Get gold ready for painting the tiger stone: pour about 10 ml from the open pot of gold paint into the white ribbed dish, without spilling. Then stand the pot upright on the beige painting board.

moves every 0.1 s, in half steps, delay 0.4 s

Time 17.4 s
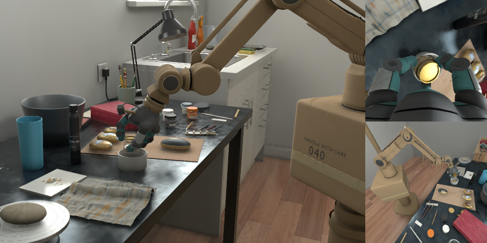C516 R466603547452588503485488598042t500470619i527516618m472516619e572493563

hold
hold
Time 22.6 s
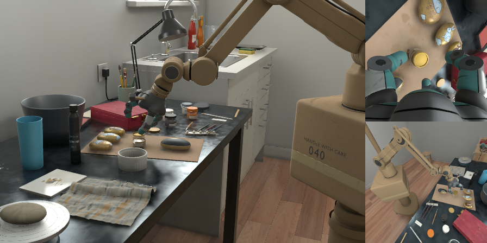C516 R469601600452587515484475595080t500450620i544525619m457525619e573489586

R504490498
hold
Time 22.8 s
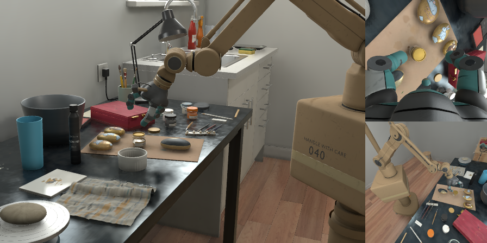C516 R471594599452586515484475595080t500450620i544525620m456525619e576483585

hold
hold
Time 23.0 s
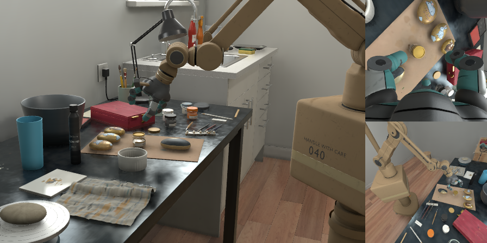C516 R472591599452586515484474595080t500450620i544525620m456525619e578480585

hold
hold
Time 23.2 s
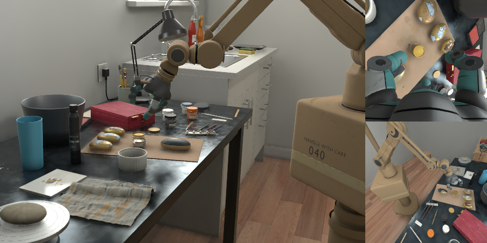C516 R473589599452586515484474595080t500450620i544525620m456525619e579479585

hold
hold
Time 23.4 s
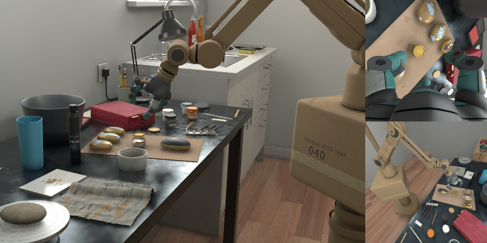C516 R473589599452586515484474595080t500450620i544525620m456525619e579479585

hold
hold
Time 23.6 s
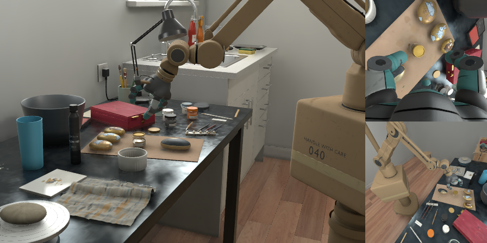C516 R473589599452586515484474595080t500450620i544525620m456525619e579479585

hold
hold
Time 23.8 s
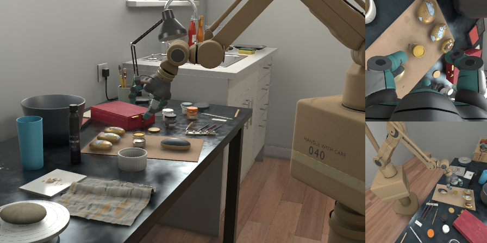C516 R473589599452586515484474595080t500450620i544525620m456525619e579479585

hold
hold
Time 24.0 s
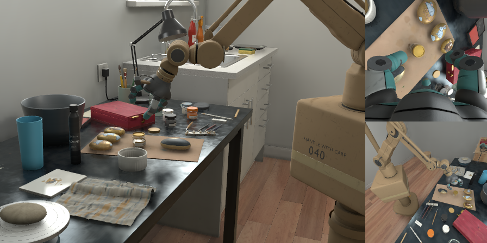C516 R473589599452586515484474595080t500450620i544525620m456525619e579479585

hold
hold
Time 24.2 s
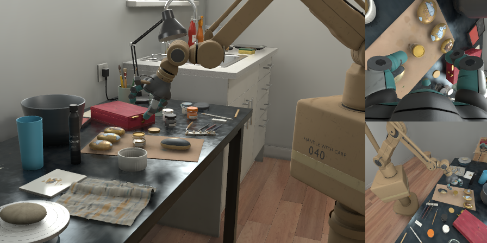C516 R473589599452586515484474595080t500450620i544525620m456525619e579479585

hold
hold
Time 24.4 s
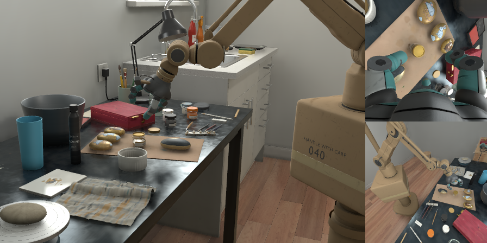C516 R473589599452586515484474595080t500450620i544525620m456525619e579479585

hold
hold
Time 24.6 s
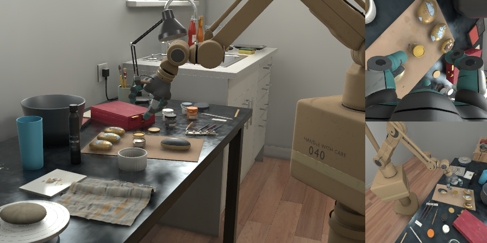C516 R473589599452586515484474595080t500450620i544525620m456525619e579479585

done
